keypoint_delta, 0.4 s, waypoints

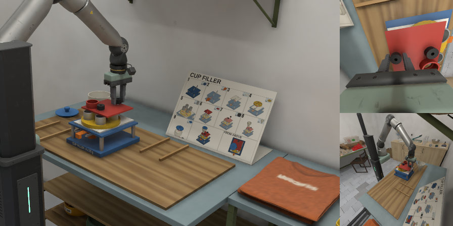R -178 613 1739, 0 100 0, -68 0 -73, 36. Base. Camera 1590, 2 35 94, 100 -5 0

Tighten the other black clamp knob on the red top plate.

R500500500469500478534500521 B500500500
